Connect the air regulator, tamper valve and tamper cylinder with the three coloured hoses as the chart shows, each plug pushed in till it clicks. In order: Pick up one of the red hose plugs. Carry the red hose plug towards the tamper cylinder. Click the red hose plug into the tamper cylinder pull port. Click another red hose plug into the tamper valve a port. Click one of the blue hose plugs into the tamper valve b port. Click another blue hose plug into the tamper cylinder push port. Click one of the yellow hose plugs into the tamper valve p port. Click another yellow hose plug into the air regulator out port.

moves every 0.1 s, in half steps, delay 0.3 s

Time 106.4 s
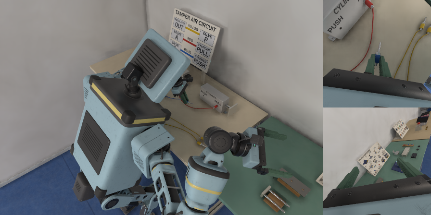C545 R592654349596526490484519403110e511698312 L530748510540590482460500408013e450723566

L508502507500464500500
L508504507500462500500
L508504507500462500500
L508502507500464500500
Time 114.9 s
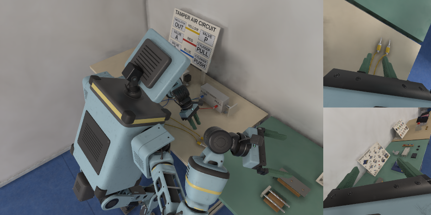C545 R592654349596526489484519403110e511698312 L541748459541586470442500419032e481719541

hold
hold
L507516495
L518534487
L527552481
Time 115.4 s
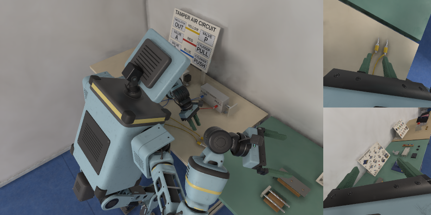C545 R592654349596526490484519403110e511698312 L540748458541586469440500420032e481719541

L531560476
L528556479
L522544485
L515528490
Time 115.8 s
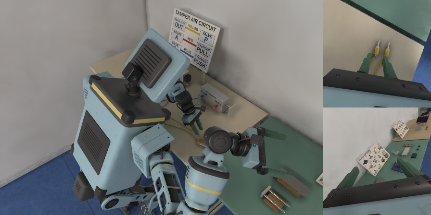C545 R592654349596526489484519403110e511698312 L546758455540586469440499420032e483724536

L508518493
hold
hold
hold
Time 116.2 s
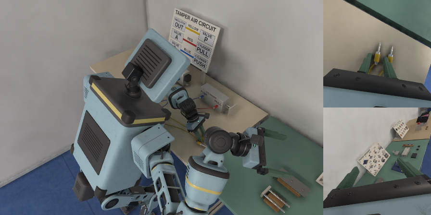C545 R592654349596526489484519403110e511698312 L549765452541586469440500420032e484728533

L500500500502500501468
hold
hold
hold
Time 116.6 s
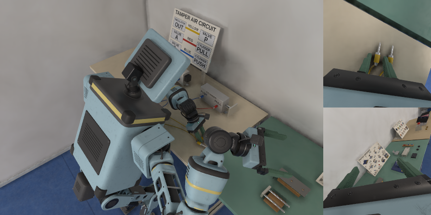C545 R592654349596526490484519403110e511698312 L549765452541586469440500420031e484728533

L500500500
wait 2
L502480501498494499500
L501458503498488499500
L495432513500484500500
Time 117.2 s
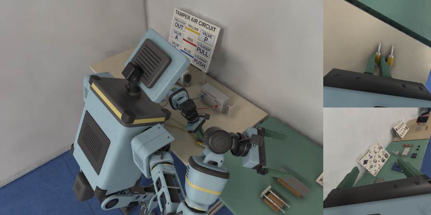C545 R592654349596526490484519403110e511698312 L549765452540586470440500420013e484728532

L489418528502478501500
L478430552502472501500
L467452576500470500500e473468553
L459470590500474500500
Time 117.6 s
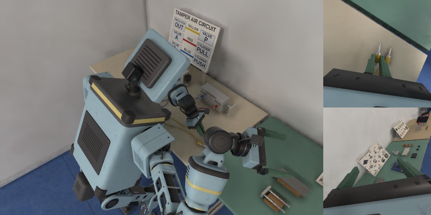C545 R592654349596526490484519403110e511698312 L548752455544586474450500414013e485721534

L455478594502480501500
L455486594501480503500
L454492596501478503500
L454498596501474503500
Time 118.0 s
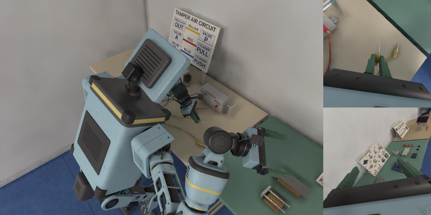C545 R592654349596526490484519403110e511698312 L540744473548586483467500406013e476716547

L455500597500470500500
L455500598500472500500
L453500597501478503500
L453502597501480503500e414496548
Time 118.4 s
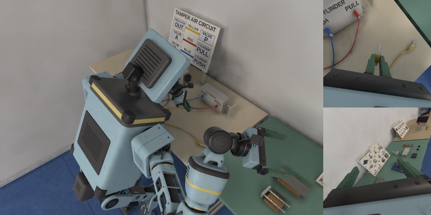C545 R592654349596526490484519403110e511698312 L530742493550586493486500401013e462717560

L453502597500478500500e407494544
L452500595500478500500
L451500596501478503500
L453500597501480503500
